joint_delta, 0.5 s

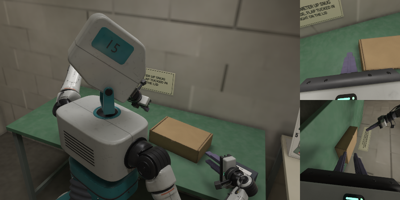R joints -9 39 28 110 -73 76 -150, 435 -281 137, 50 82 -28, 13 25 96, 29. L joints 128 36 -125 125 -116 68 102, 522 172 179, 67 9 -74, 14 -99 0, 0. Torso joints 334. Camera -456 -604 901, 70 54 -47, 63 -77 5

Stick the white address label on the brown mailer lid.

R418356604448568497346500 L500499500500500501501500
